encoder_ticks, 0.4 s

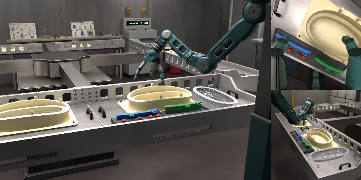R joints -33 33 92 33 -92 134, 484 338 1104, 8 8 -99, -1 -100 -9, 148, tips 0 -84 153, 73 42 153, -73 42 153. Torso joints 838. Base. Camera -994 1030 1523, 89 -36 -29, -38 -93 0
1669,2429,3092,2428,996,3568,148,0,-84,153,73,42,153,-73,42,153,838,0,0,2048

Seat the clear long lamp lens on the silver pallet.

1666,2426,3100,2426,994,3571,148,0,-84,153,73,42,153,-73,42,153,838,25,0,2036
